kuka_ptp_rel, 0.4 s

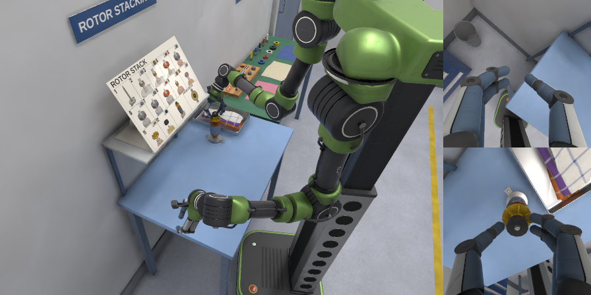R joints 44 6 91 39 -90 101, 440 -474 186, 0 -1 -100, -79 -61 1, 42, tips 0 -30 146, 12 28 146, -12 29 147. L joints 23 -13 125 50 -90 82, 464 262 302, 47 0 -88, 23 -97 12, 24, tips 0 21 146, 12 -20 147, -12 -20 146. Torso joints 833. Base. Camera 303 767 1153, 6 -71 -70, -99 -10 2

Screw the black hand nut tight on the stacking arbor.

R: PTP_REL {A1 -0.77, A2 4.30, A3 -5.48, A4 -1.39, A5 -13.06, A6 -17.59}
R: GRIP(35.9)
R: SET_thumb({thumb_x 0.0, thumb_y 4.4, thumb_z -1.0})
R: SET_index({index_x 0.0, index_y -1.8, index_z 0.1})
R: SET_middle({middle_x 0.0, middle_y -3.6, middle_z -0.5})
L: PTP_REL {A1 0.05, A2 -0.03, A3 0.03, A4 0.03, A5 -0.03, A6 -0.03}
